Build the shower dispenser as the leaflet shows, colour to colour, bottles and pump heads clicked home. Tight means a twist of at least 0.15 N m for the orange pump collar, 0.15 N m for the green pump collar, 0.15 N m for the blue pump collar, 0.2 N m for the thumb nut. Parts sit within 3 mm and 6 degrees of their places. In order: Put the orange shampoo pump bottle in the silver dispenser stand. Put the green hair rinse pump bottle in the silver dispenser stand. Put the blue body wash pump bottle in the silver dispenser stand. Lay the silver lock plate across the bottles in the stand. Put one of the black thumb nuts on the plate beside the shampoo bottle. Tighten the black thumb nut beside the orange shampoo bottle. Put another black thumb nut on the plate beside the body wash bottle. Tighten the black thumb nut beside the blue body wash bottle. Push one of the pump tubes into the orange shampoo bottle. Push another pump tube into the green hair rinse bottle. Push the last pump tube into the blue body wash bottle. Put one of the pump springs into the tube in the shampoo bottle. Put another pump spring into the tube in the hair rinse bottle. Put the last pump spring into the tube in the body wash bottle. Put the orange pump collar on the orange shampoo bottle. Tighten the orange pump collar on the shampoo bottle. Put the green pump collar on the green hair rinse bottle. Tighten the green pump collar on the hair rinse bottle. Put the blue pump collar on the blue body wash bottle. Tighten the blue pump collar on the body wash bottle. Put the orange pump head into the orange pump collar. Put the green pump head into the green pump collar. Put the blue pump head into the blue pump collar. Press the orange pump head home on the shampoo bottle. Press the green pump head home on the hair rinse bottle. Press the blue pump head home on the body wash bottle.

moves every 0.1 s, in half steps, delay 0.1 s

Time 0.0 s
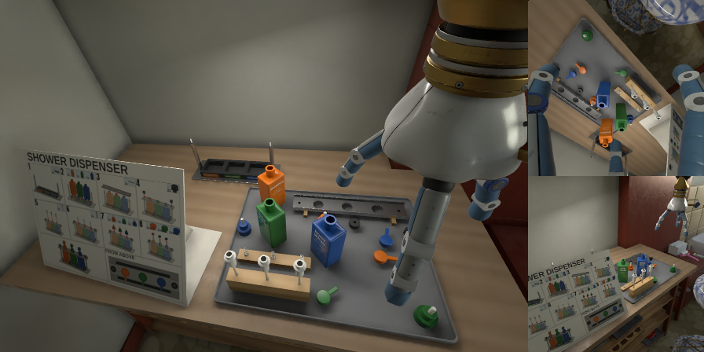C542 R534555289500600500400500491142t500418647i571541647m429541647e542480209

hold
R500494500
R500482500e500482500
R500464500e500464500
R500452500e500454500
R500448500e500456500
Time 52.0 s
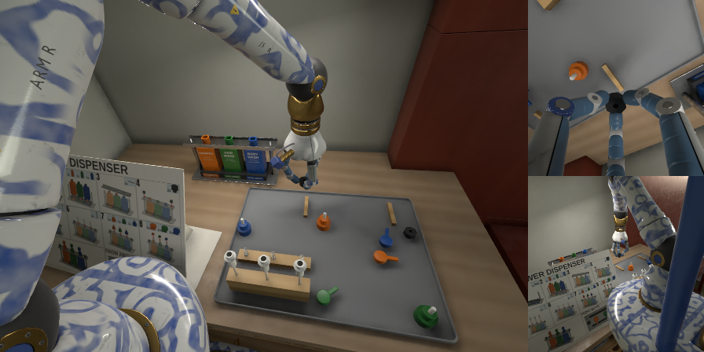C542 R513604360500600501471499596021t500482646i516509646m484509646e461492321

R389466563500476500500
R390466564500476500500e437490498
R390466564501476502500e442494498
R391466562501476502500e449496500
R391466562501476502500e451500501
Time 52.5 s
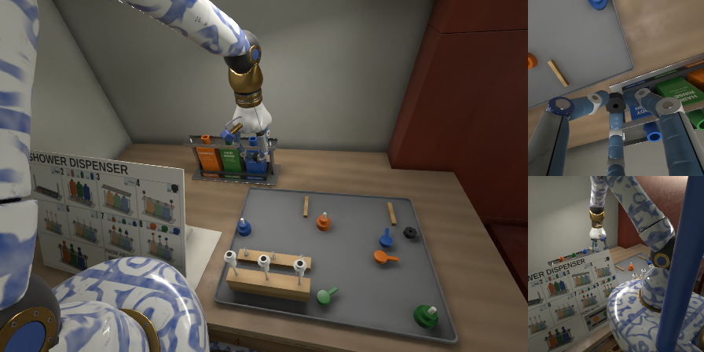C542 R484595376500600501451499587021t500482646i516509646m484509646e445488320

R389470563500476500500
R387478563500476500500
R385486564501476502500
R388494565503478501500
R389498563503480501500
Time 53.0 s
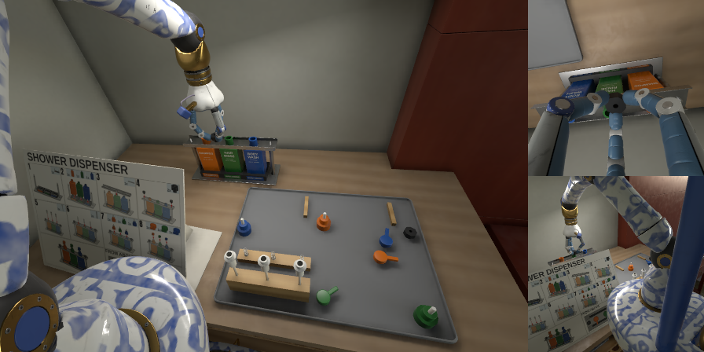C542 R455588393499600501433499574021t500482646i516509646m484509646e433491323

R402502553501484502500
R424508543501486502500
R457520527
R481528511502496499500
R496520501
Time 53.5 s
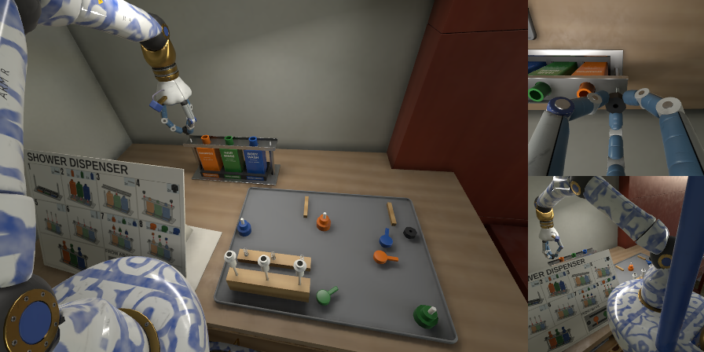C542 R433590406499600501424498565021t500482646i516509646m484509646e426500329

hold
hold
hold
R501504504501502502500
R505508507
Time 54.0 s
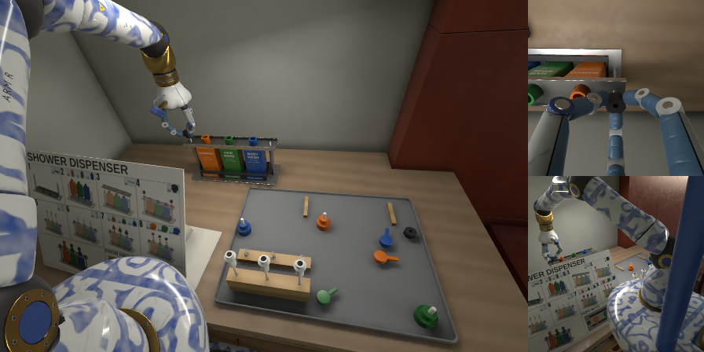C542 R432593406499600502423498564021t500482646i516509646m484509646e426501329

R505506507t500513494i487490493
hold
hold
hold
R499504498
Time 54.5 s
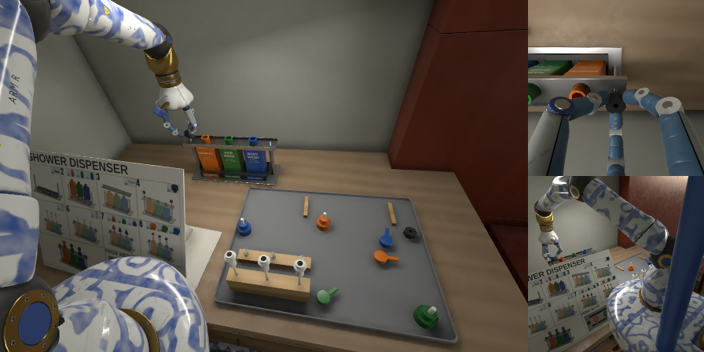C542 R433594407498600502424497565021t500482646i516509646m484509646e426502330

R497508499499500498500e490508502
R498508501e491510503
R500508500e494506502
hold
Rm514489492
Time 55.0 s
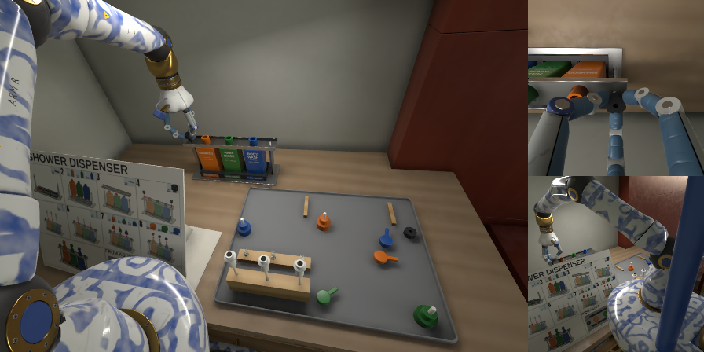C542 R433596407499600502424498565021t500482646i516509646m484509646e425504331

R500500500
hold
hold
R500504500
R500508500500506500500
R500506500500534500500
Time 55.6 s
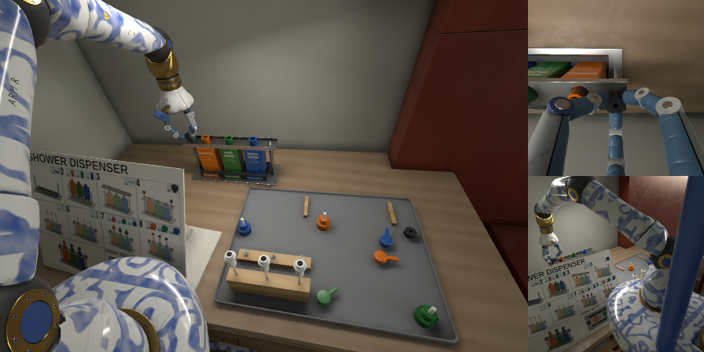C542 R433596407499600502424498565021t500482646i516509646m484509646e425504331

R500502500500566500500
R500500500500596500500
R500500500500612500500i486492493
R500500500500620500500
R499500498501622502500e470516498
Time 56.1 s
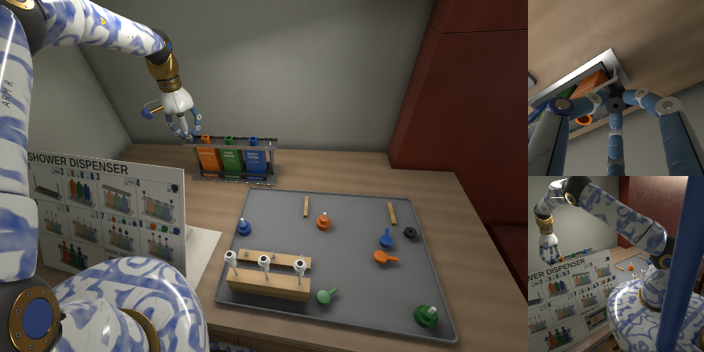C542 R433597407500600501477499597021t500482646i516508646m484509646e421506331

R499500498500622500500
R499500498500620500500
R500500500502620499500
R499500498502622499500
R499500498500622500500
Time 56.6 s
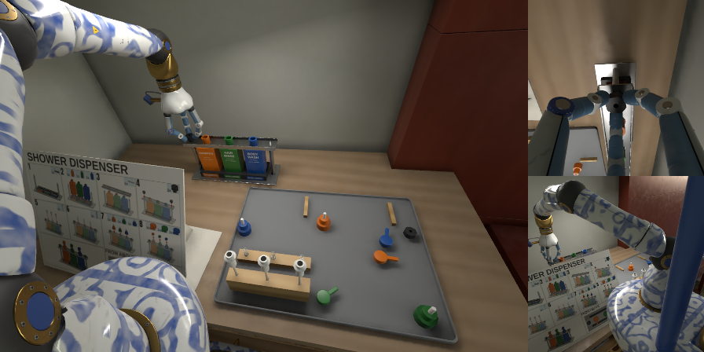C542 R433597407501600501576499565021t500482646i516509646m484509646e415510331

R499498498500620500500e480522503
R499498498500620500500
R499498498500622500500
R499500498503622501500i485491492m512488492
R499500498502622499500e484518502
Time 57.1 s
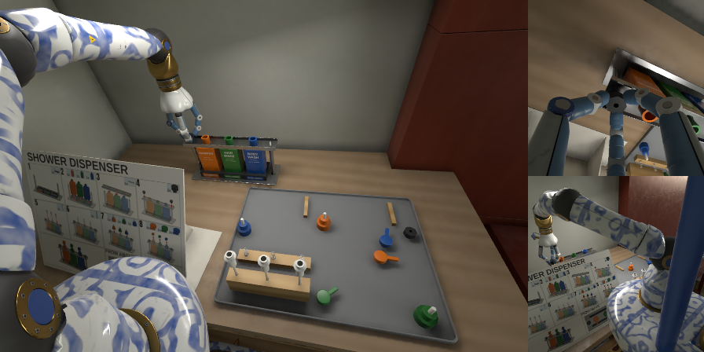C542 R433597407501600499596499471021t500482646i517509646m485510646e410515332

R497498499500622500500
R497498499500618500500
R497498499501606502500
R499498498500586500500e490516502
R500498500500552500500
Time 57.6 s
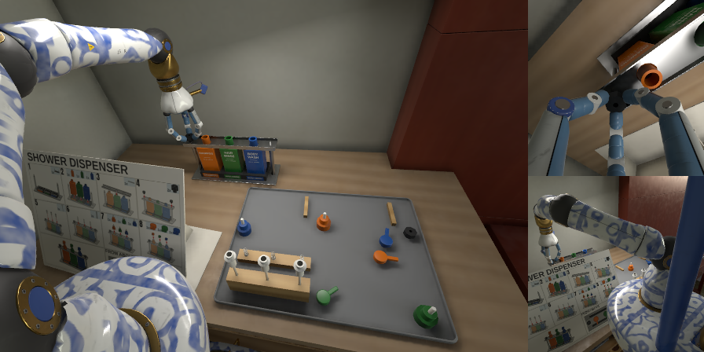C542 R433597407499600499511499401021t500482646i517508646m485509646e407519332

R498498501500520500500
hold
hold
Rt500511495i489494494m509491494
R499496498t500504498i496498498m503497498
R499494498t500499500i501500500m499500500
